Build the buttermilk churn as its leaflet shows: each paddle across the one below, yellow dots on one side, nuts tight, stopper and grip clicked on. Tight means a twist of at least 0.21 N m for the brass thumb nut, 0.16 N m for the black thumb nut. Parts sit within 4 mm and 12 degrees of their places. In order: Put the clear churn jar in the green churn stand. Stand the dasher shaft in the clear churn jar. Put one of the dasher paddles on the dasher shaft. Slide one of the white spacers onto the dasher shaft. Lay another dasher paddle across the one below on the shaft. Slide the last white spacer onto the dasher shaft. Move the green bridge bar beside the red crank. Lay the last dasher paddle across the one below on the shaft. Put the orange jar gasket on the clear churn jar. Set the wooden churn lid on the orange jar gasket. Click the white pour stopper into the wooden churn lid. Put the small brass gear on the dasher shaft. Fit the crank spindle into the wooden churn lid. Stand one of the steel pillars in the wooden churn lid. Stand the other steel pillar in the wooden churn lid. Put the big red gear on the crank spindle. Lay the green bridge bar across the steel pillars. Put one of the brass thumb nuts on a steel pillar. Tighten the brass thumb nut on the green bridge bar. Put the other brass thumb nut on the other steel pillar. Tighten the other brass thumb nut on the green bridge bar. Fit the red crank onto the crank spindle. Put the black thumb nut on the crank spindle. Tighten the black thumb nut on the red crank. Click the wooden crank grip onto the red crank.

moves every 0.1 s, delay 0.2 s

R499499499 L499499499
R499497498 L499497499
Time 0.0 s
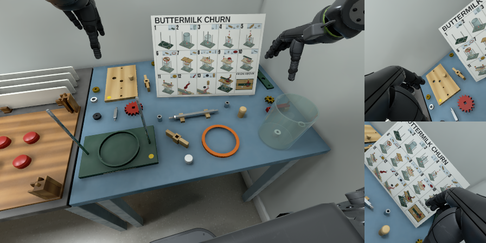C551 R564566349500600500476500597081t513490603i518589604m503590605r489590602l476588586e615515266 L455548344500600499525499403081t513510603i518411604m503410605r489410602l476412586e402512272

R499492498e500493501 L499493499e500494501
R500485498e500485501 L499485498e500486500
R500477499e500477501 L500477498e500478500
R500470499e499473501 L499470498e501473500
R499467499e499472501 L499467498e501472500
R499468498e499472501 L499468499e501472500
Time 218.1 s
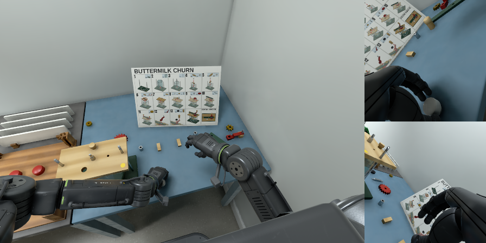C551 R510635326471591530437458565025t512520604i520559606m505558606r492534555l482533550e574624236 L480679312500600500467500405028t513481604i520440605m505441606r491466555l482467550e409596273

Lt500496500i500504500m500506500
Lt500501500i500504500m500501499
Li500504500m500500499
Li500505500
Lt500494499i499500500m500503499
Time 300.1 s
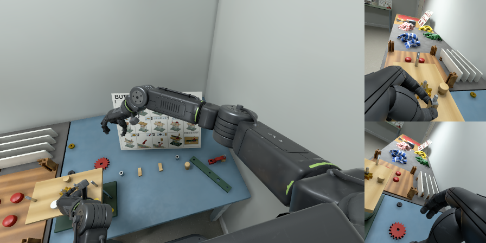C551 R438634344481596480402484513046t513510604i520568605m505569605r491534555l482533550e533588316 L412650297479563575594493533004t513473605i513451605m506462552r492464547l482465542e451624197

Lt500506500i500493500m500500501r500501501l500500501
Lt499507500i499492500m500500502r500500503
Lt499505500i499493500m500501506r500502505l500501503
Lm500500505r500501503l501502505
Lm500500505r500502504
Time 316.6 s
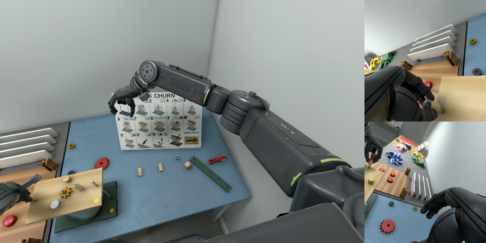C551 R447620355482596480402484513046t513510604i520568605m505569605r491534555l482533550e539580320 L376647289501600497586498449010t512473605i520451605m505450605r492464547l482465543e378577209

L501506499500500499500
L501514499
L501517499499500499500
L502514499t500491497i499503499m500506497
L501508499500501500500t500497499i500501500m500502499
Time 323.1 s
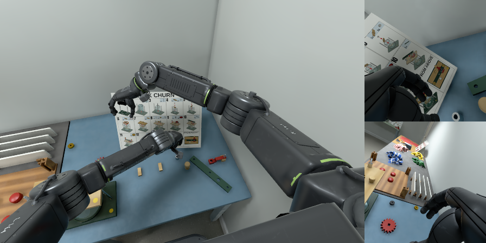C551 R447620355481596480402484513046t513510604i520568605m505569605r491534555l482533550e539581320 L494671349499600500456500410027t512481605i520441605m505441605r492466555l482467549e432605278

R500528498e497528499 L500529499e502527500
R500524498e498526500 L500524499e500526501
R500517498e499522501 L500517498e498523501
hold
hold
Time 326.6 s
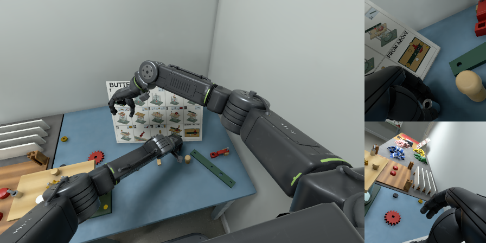C552 R447620355481596480402484513046t513510604i520568605m505569605r491534555l482533550e539580320 L494680349500600500455500411011t513473605i520450606m505449606r492466553l482467548e438606277

L500475499i499504498m499507497r500500498l500500498
L500479499r500500498l500499498
Lt500488496r500500498
Lr500500498l500499498
Li500505498r500499498
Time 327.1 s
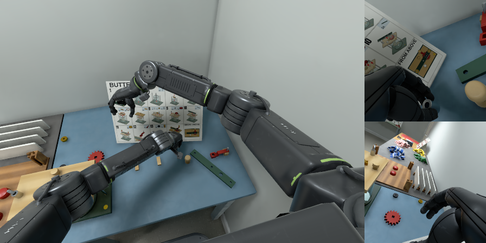C552 R447620355481596480402484513046t513510604i520568605m505569605r491534555l482533550e539580320 L494673349500600500455500411010t513473605i520451605m505450606r492466550l482466545e434605278

hold
Ll500499499
L492492493500501500500t501488496r500499499
L477479483500503500500m500507497e463493494
L462467473500505500500t501488496e443487488
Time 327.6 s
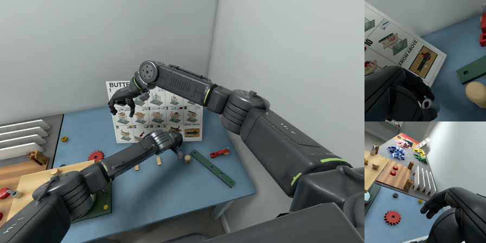C552 R447620355481596480402484513046t513510604i520568605m505569605r491534555l482533550e539580320 L494672349500600500455500411010t512472604i521451605m505450606r492465548l482465543e433605277

L454460467500506500500i498506498m500508496r499499499
L451458466499507500500
L452458465499507501500
L452458466499507501500
L453458466499507501500
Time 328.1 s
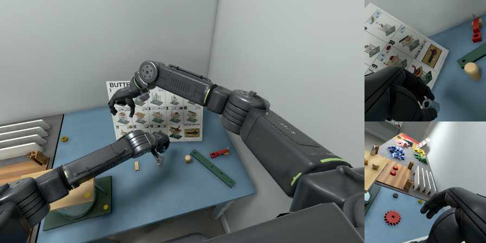C552 R447620355481596480402484513046t513510604i520568605m505569605r491534555l482533550e539580320 L477657337500600501448501415010t512472604i520451605m505450606r491464547l482464543e408598270

L452458466499507500500
L452458466499507500500
L452458466499507500500e456458465
L452458466499507501500
L453458466499507501500
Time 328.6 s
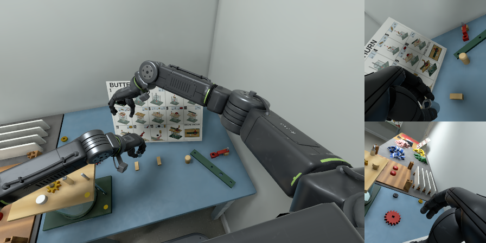C552 R447620355481596480402484513046t513510604i520568605m505569605r491534555l482533550e539580320 L456640324499600501440501420010t512472604i520451605m505450605r491464547l482464543e387585256

L453458466499507501500
L453458467499507500500
L453458467499507500500
L455462468499507500500
L459468470499506501500
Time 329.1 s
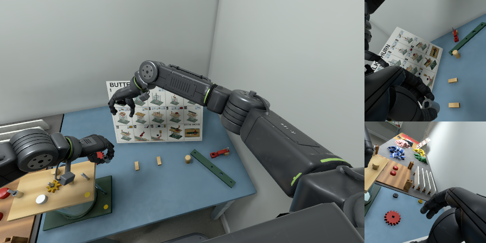C552 R447620355481596480402484513046t513510604i520568605m505569605r491534555l482533550e539580320 L438624312499600501433500426010t512472604i520451605m505450605r491464547l482464543e376570241

L468484477499505500500
L481504486t502487496m500507497
L492515494
L499514498
L501506499500500501500
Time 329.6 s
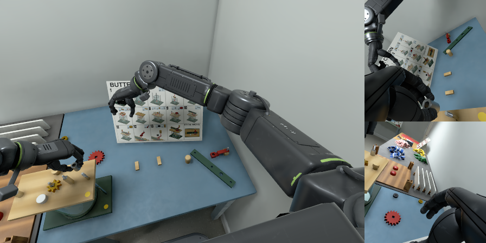C551 R447620355482596480402484513046t513510604i520568605m505569605r491534555l482533550e539580321 L424617302499600501428500431010t513472604i520451605m505450605r491464547l482464543e372560223

hold
hold
hold
hold
hold
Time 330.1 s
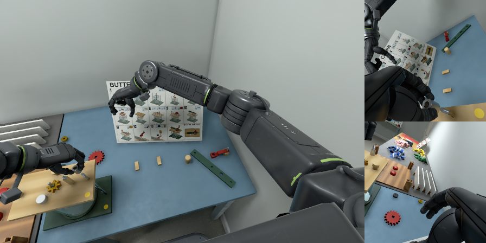C551 R447620355482596480402484513046t513510604i520568605m505569605r491534555l482533550e539580320 L424619302498600501428499431010t513472604i520451605m505450605r491464547l482464543e372560223

L502499500
L502499500
L502499500
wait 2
L502505499500500499500
L502510498500500498500
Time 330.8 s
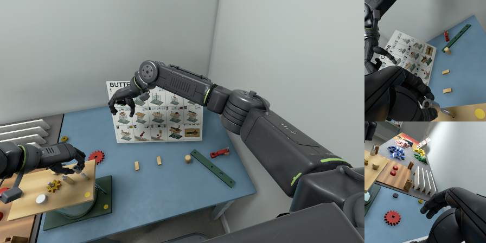C551 R447620355482596480402484513046t513510604i520568605m505569605r491534555l482533550e539580320 L424619302498600501428499431010t513472604i520451605m505450605r491464547l482464543e372560223

L502512498
L502510498
L502508499
L502506499
L502504500
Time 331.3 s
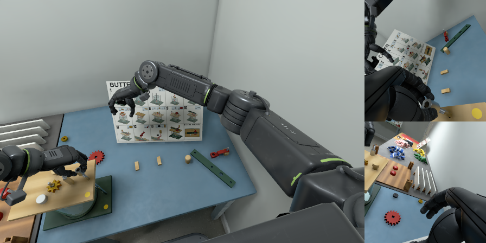C551 R447620355482596480402484513046t513510604i520568605m505569605r491534555l482533550e539580320 L424623302500600500428500431010t513472604i520451605m505450605r491464547l482464543e372561223

hold
hold
hold
L502504499
L502509499
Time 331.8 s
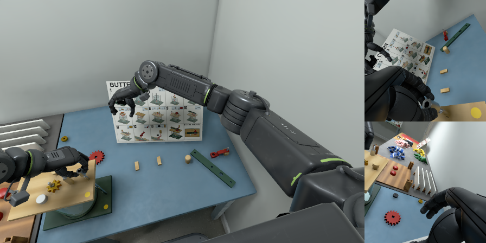C551 R447620355482596480402484513046t513510604i520568605m505569605r491534555l482533550e539580320 L424625302500600501428500431010t513472604i520451605m505450605r491464547l482464543e372562224

L502513499501500501500
L501513499501500502500
L502509499
hold
L502501499
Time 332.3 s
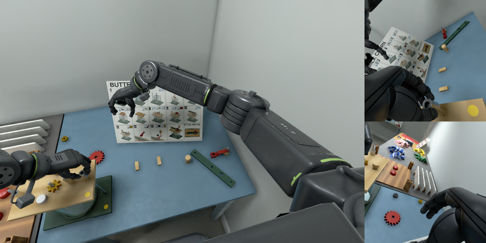C551 R447620355482596480402484513046t513510604i520568605m505569605r491534555l482533550e539580320 L424629302499600501428500431010t513473604i520451605m505450605r491464547l482464543e373563225

hold
Lt500487496m500506498
hold
L501503500499500500500
L501511500
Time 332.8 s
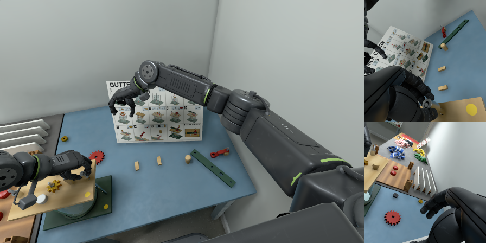C551 R447620355482596480402484513046t513510604i520568605m505569605r491534555l482533550e539580320 L424630302498600501428500431010t513473604i520451605m505450606r491464547l482464543e373564225

L501516500
L502516500499500501500
L502511500t501493498i499503499m500503498
Lt500499500i500499500m500499500
L501502500500500500500t500501500
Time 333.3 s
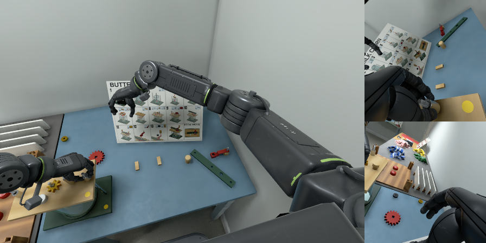C551 R447620355482596480402484513046t513510604i520568605m505569605r491534555l482533550e539580321 L424635302498600500428498431010t512473605i520451605m505450606r491464547l482464543e373566227

Lt500501500i500498500m500498500
Lt500501499i500498500m500497500
Lt500502499i500497500m500497500
Lt500507499i500493500m500492500r500501503l500502502
Lt500506500l500501502
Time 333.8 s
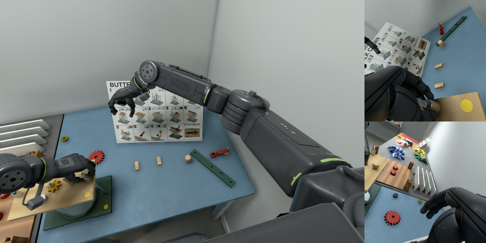C551 R447620355482596480402484513046t513510604i520568605m505569605r491534555l482533550e539580320 L424636302498600500428498431016t512476604i520448605m505447606r491464547l482464543e373566227

Lt500504500i500495500r500502506l500501503
Lm500499499r500501503
Ll501502503
Lr500500502l501502503
L502496499l501501503
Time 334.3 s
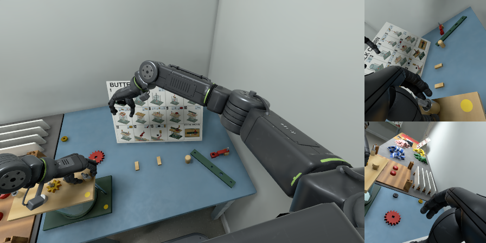C551 R447620355482596480402484513046t513510604i520568605m505569605r491534555l482533550e539580320 L424636302498600500428498431027t512481604i520441605m505441605r491466552l481466546e373566227

L502481499t500499500
L502463499t500503500i500496500m500496500r500500502
L502455502500498500500t500509500i500490500m500490500l500500501
L504458507500494500500t500515500i500485500m500485500
L507471516500485500500t500518500i500483500m500483500
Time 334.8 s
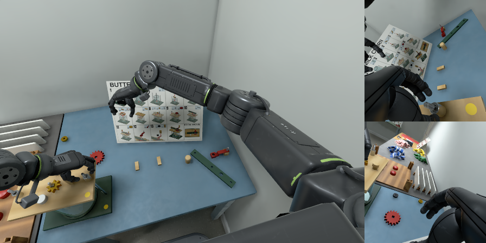C551 R447620355482596480402484513046t513510604i520568605m505569605r491534555l482533550e539580320 L424629302498600500428498431030t512482604i520439605m505439605r491466554l482467549e373564226

L510484525500475500500t500518500i500482500m500482500e502504522
L512493533500468500500t500516499i500485499m500485500
L513497536501466500500i500491499
L512498536502465500500
L509499534502465500500
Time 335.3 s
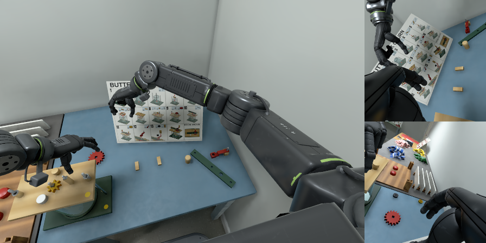C551 R447620355482596480402484513046t513510604i520568605m505569605r491534555l482533550e539580320 L428619312498600498455498411081t512509604i520413605m505413605r491466555l482467550e373565233

L506499532502464500500
L502499530502464500500
L499499529501464500500e515514536
L495500527501465500500e514506535
L492502524501465501500e514500535
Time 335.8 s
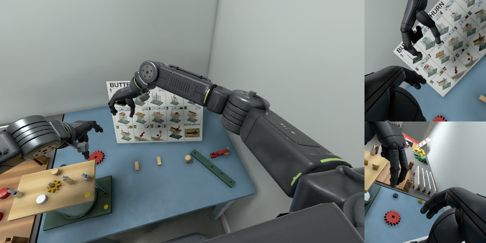C551 R447620355482596480402484513046t513510604i520568605m505569605r491534555l482533550e539580320 L429619325499600499499499400081t512510603i520412604m505412605r491466555l482467550e377571245

L489504522501465501500e513493534
L487511519501465501500e513485534
L484519517500466500500e513478534
L479533515501467501500e515480533
L475546514500468501500e517487531
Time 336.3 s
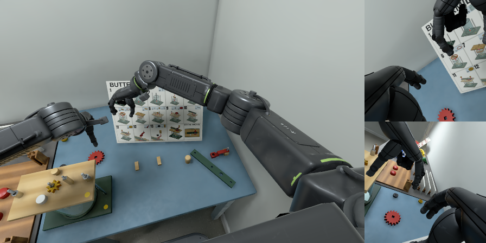C552 R447620355482596480402484513046t513510604i520568605m505569605r491534555l482533550e539580320 L425623335501600499552499415081t512510603i520412604m505412605r491466555l482467550e384569261

L473556511501471501500e520495530
L472561508501473500500e522503528
L472563506501475501500e523515523
L473563505500475500500e525527519
L474563504500476500500e528536516
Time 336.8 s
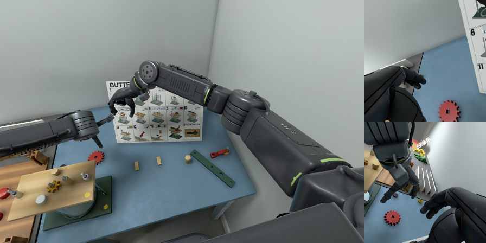C552 R447620355482596480402484513046t513510604i520568605m505569605r491534555l482533550e539580320 L413645340501600500583499444081t512510603i520412604m505412605r491466555l482467550e391567273

L475561504500477500500e531540514
L478554503501479501500e532538512
L483545502501483501500e530532509
L490528500501489500500
L496514498
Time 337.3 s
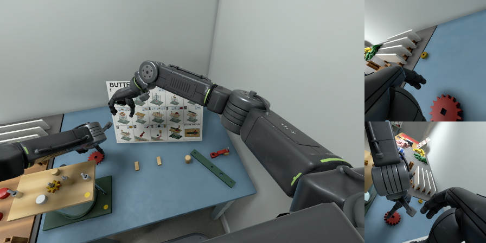C552 R447620355482596480402484513046t513510604i520568605m505569605r491534555l482533550e539580320 L403669343500600500596500473081t512510603i520412604m505412605r491466555l482467550e403581278

hold
hold
hold
hold
hold
hold
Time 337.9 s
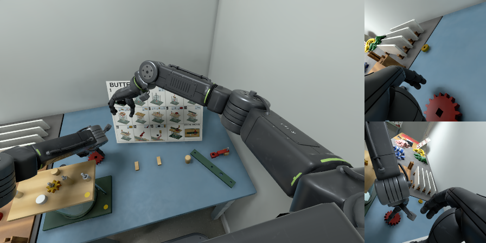C552 R447620355481596480402484513046t513510604i520568605m505569605r491534555l482533550e539580320 L401673343501600500597499478081t512510603i520412604m505412605r491466555l482467550e405583279

L501499499
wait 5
L500509498500500501500
L500519496
L500526496500499501500
L501525497t500493501i500506501m500503500
L501517498500500501500t500491501i500508501m500506500
Li500508501
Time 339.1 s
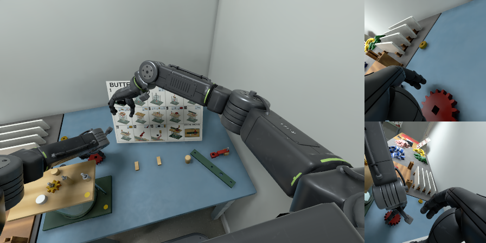C552 R447620355482596480402484513046t513510604i520568605m505569605r491534555l482533550e539580320 L401678342500600500597500478081t512510603i520412604m505412605r491466555l482467550e408587279

Lt500494500i500506500m500506500
L501499499500500500500t500495500i500505500m500506500
Lt500494500i499500500m500505500
Lt500499500i500499500m500505500
Lt501495500i500503500m500501500
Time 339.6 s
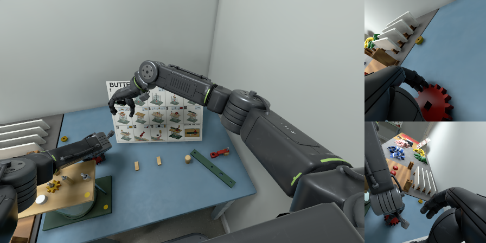C552 R447620355482596480402484513046t513510604i520568605m505569605r491534555l482533550e539580320 L401683342500600500598500478066t512499604i520422605m505421605r491466555l482467550e412590279

Lt501491500i500506500m500504500r500500499l500499499
Lt501486500i499508500m500506500r500500497l501500498
Lt501486500i499507501m500507500
Lt501485500i499508501m500508500l501500498
Lr500500498l501500498
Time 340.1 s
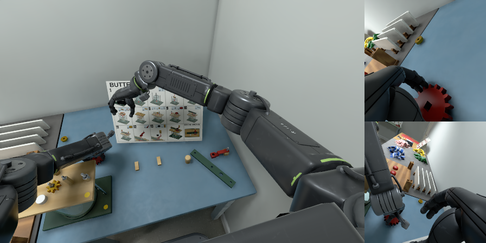C552 R447620355481596480402484513046t513510604i520568605m505569605r491534555l482533550e539580320 L401683342500600500598500478063t512497604i520422605m505422605r491466553l482467549e412590279

Lr500500498
Li500507500m500507500r500500498l500500498
Lt500488500r500500498l500500498
Lr500500498
L501494498m500507499r500499498l500499498
L501488498
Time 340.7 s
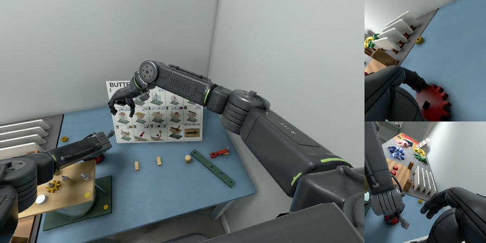C552 R447620355481596480402484513046t513510604i520568605m505569605r491534555l482533550e539580320 L401682342500600500598500478056t513494605i520426606m505424605r492466550l482467545e412590279

L500479499
L500473499
L501477499t500487499r500499499l500499499
hold
hold
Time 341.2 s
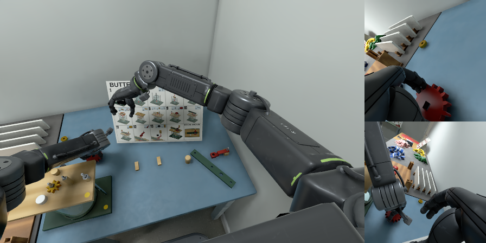C552 R447620355481596480402484513046t513510604i520568605m505569605r491534555l482533550e539580320 L401676342500600500598500478056t512494605i520426606m506425605r492465548l482466544e408587278

hold
hold
L501482495500511500500e483484495
L502466490500522500500e467471488
L503453486500531501500e456460479
L504450484500534500500e457460474
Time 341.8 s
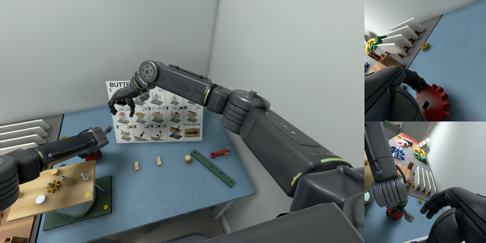C552 R447620355481596480402484513046t513510604i520568605m505569605r491534555l482533550e539580320 L401674342500600500597500476056t512494605i520426606m506425605r492465548l482465543e405584278

L505450484500535500500e461462470
L505449485499536500500e465463468
L505449484499536500500e469464466
L505449485499536500500
L505450484499535500500
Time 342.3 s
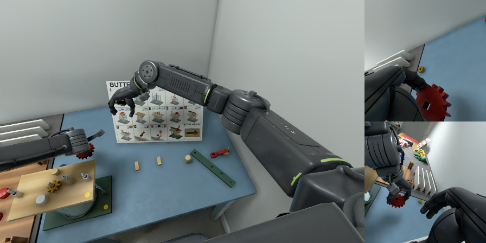C552 R447620355482596480402484513046t513510604i520568605m505569605r491534555l482533550e539580320 L403652336499600500572501430056t512494605i520426606m506425605r492465548l482465543e385565264

L505449485500535500500
L505449485500535500500
Re497499500 L505449485500535500500e486472464
L505450485499535501500e490475466
L505450486499535501500e492481467
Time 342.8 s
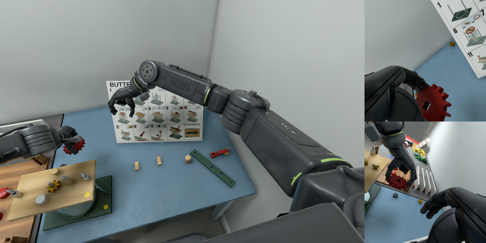C552 R447619355482596480402484513046t513510604i520568605m505569605r491534555l482533550e539580320 L404631330499600501529501404056t512494605i520426606m506425605r492465548l482465543e376552248

L505454487500533500500
L505459489500529500500
L504472492500519499500
L503484496500510500500
hold
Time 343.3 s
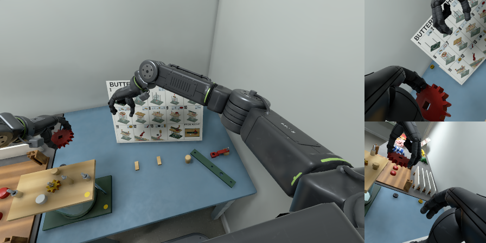C552 R447619355482596480402484513046t513510604i520568605m505569605r491534555l482533550e539580320 L405614326498600501487501401056t512494605i520426606m506425605r492465548l482465543e373547237

hold
hold
hold
hold
L501498498
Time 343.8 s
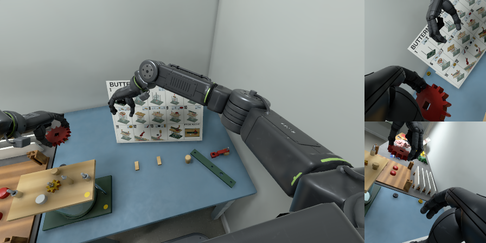C552 R447619355482596480402484513046t513510604i520568605m505569605r491534555l482533550e539580320 L406610325499600501478501402056t512494605i520426606m506425605r492465548l482465543e373546235

L501499497
hold
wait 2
L502498499
Le499508500
Re497499499 Le499516499
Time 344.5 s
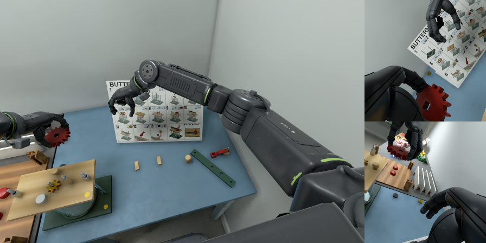C552 R447619355482596480402484513046t513510604i520568605m505569605r491534555l482533550e539580320 L406611324499600501478501402056t512494605i520426606m506425605r492465548l482465543e373546235

Re498499499 Le499522497
Re498500499 Le500524497
Le501523498
Le501524497
Le502524499
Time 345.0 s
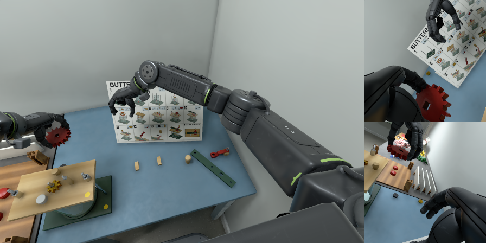C552 R447620355482596480402484513046t513510604i520568605m505569605r491534555l482533550e539580320 L406611324498600501478501402056t512493605i520426606m506425605r492465548l482465543e372553233

Le502525497
Le503524499
Le504526499
Le506529501
Le507533499
